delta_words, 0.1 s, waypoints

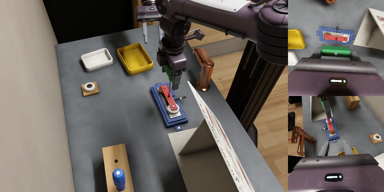R 25 606 758, 6 66 -75, -100 0 -9, 45. L 76 617 575, 0 100 0, 33 0 -94, 76. Base. Camera 774, -1 78 63, 100 2 0

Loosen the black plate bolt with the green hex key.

R near 1 tipaway 0 L right 1 cw 4 close 10 B500500500
